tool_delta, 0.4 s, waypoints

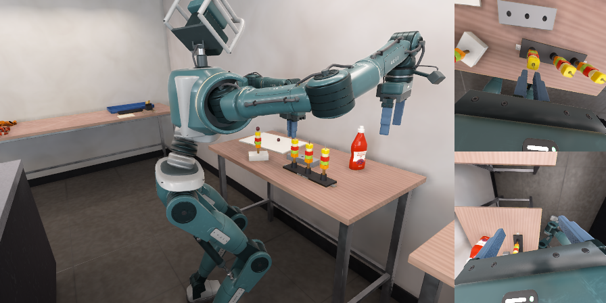R 445 210 723, 0 100 0, -69 0 -72, 110. L 267 347 1132, 1 100 0, 52 -1 -85, 13. Base. Camera 518, -2 34 94, 100 6 0

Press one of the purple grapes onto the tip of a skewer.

R500500501 L508449494500505501518 B500500500
